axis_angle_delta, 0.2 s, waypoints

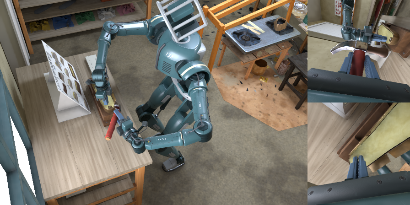R 478 40 114, -11 7 -99, -57 -82 1, 3. L 483 244 251, 17 -99 -1, 0 1 -100, 30. Base. Camera 763 1140 1476, -30 -57 -77, -91 40 7

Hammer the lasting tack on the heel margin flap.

right position: 0.0 0.0 1.6; rotation: 0.81 -0.29 0.51 0.1; gripper: 0.5
left position: 0.0 0.0 0.1; rotation: -1.00 -0.04 0.02 0.2; gripper: 0.0
base: 0.0 0.0 0.0
